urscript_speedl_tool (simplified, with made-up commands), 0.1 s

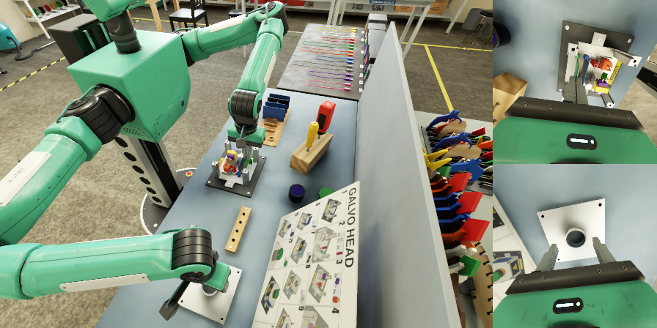R -110 619 146, 0 100 1, -94 0 34, 70. L -14 563 529, 0 100 0, -94 0 33, 1. Base. Camera 666, -2 75 66, 100 3 0

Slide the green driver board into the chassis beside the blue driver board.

right: speedl(in_tool([0.000, 0.000, 0.000, 0.00, 0.00, 0.00]), a=5)
right: rq_move(93)
left: speedl(in_tool([-0.002, 0.001, 0.023, 0.00, 0.00, 0.00]), a=5)
left: rq_move(255)
set_base([0.000, 0.000, 0.00])
